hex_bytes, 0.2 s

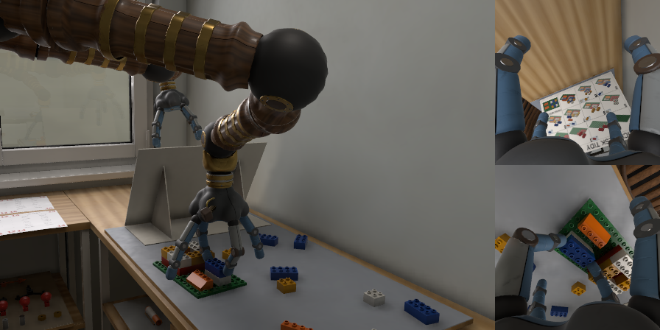R -57 409 1023, 0 100 0, -57 0 82, 61, tips 0 -40 178, 117 0 177, 1 40 177, -116 0 177. L -251 217 1736, 20 97 -14, 59 0 81, 195, tips 0 110 179, 110 0 179, 0 -110 179, -110 0 179. Base. Camera 469, 0 18 98, 100 -2 0

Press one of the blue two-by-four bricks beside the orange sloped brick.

8087CC6F8800800800ADA8007D77F88008008008038167FE800800800800800800800800800000800800800800800800800800800800800800800800800
